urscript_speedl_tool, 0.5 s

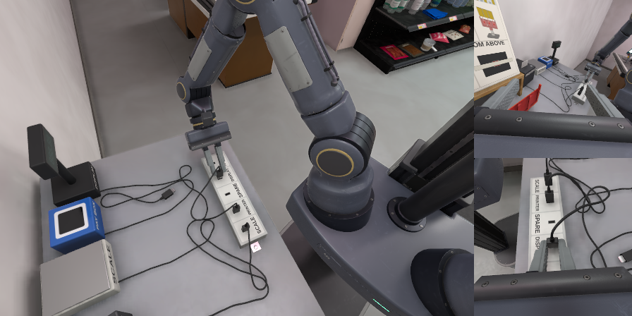R -20 588 370, 30 70 -65, -91 0 -42, 17. L 189 367 -159, -78 16 60, 58 -17 80, 110. Base. Camera 649, 4 82 57, 100 -5 0

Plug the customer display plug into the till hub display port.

speedl(in_tool([-0.016, 0.000, 0.018, -0.01, -0.02, 0.00]), a=5) # right
rq_move(255) # right
speedl(in_tool([0.000, 0.001, -0.001, 0.00, 0.00, 0.00]), a=5) # left
rq_move(0) # left
set_base([0.000, 0.000, 0.000])
